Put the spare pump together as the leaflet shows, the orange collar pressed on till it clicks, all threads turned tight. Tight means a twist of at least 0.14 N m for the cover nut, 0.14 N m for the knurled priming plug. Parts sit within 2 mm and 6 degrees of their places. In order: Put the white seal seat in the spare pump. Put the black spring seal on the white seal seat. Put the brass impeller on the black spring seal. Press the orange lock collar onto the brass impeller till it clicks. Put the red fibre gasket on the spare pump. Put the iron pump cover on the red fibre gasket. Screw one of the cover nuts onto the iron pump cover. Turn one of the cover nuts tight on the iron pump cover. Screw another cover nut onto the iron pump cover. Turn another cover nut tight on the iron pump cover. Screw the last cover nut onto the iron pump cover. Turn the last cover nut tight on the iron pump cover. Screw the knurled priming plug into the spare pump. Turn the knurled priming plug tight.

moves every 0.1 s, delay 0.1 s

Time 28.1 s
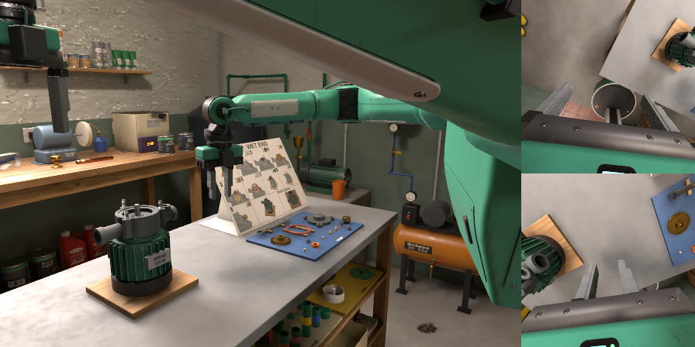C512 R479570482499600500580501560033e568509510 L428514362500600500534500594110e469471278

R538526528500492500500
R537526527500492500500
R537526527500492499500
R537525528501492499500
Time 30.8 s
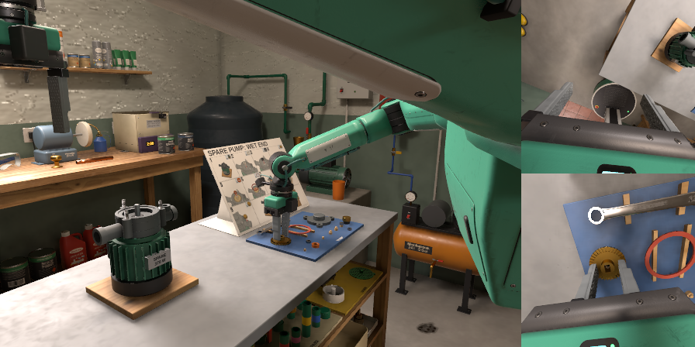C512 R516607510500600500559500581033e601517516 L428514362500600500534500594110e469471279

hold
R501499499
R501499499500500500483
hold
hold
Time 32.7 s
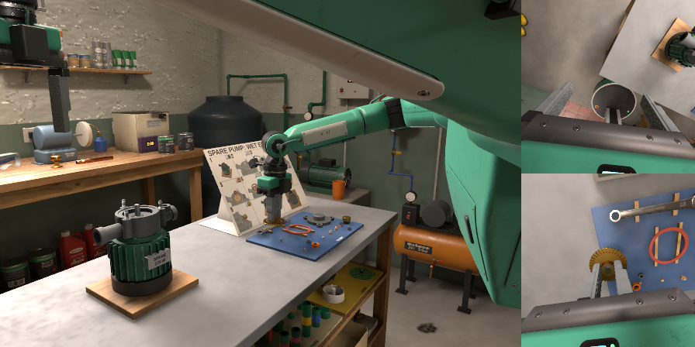C512 R507588503500600500559500581021e596512516 L428514362500600500534500594110e469472279

R466466472
R467466472
R468467472
R468467472
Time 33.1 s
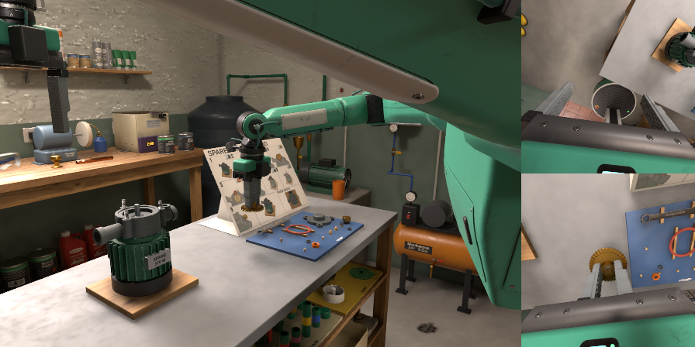C512 R491574492500600500559500581021e581510514 L428514362500600500534500594110e469472279

R467467472
R466467471
R466469471
R465472471e457488481
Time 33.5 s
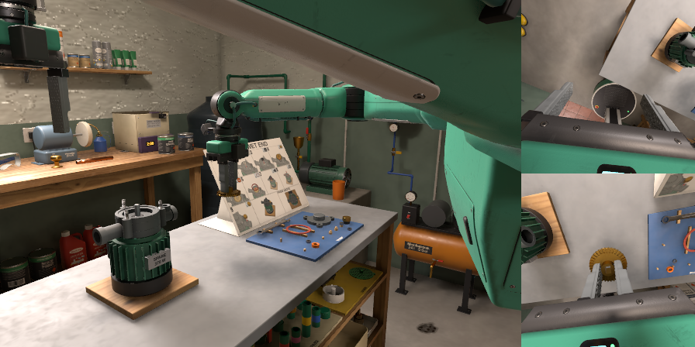C512 R476560480500600500559500581021e564506509 L427514362500600500534500594110e469472279

R463476469e455488477 Le499499502
R461481467e455490474
R460487467
R459491466
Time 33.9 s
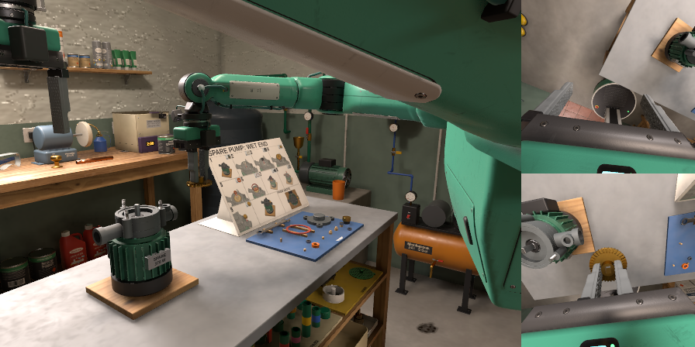C512 R458552467500600500559500581021e546501498 L427515362500600500534500594110e469472279

R459495466
R460500467
R463502469
R471503475
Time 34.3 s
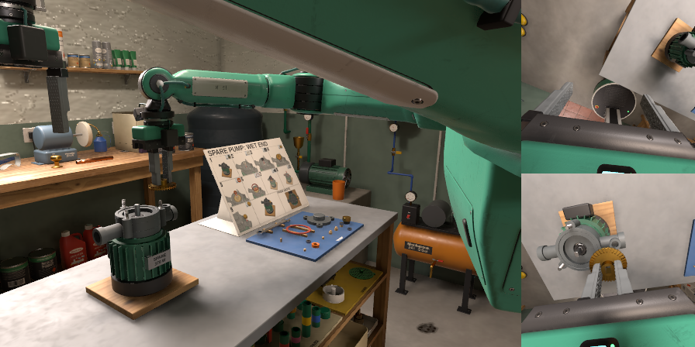C512 R440552453501600500559500581021e528501483 L427514362500600500534500594110e469472279

R480503483
R488503490
R494503494
R496504497500500500500
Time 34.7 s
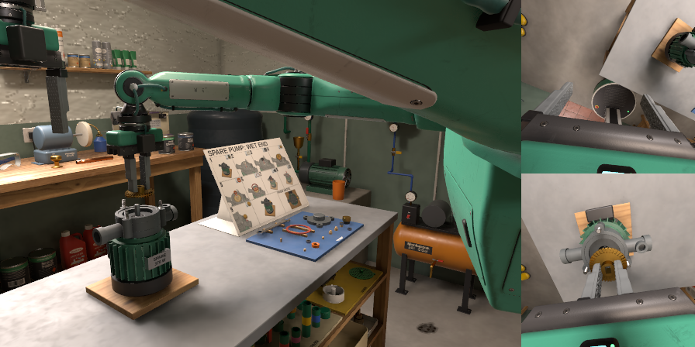C512 R433554447500600500559500581021e522502476 L427514362500600500534500594110e469472279

R497505497
hold
hold
hold
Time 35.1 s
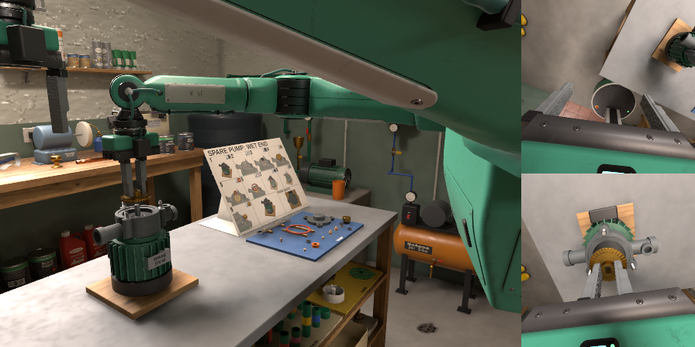C512 R432555446500600500559499581021e521503474 L427514362500600500534500594110e469472278

hold
hold
R502499500
R503499501
hold
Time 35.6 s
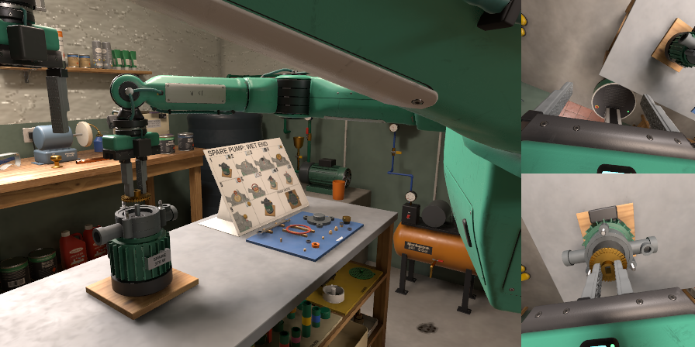C512 R432555446500600500559500581021e521503475 L427514362500600500534500594110e469472278

R502499501
hold
hold
R501502500
R501505499
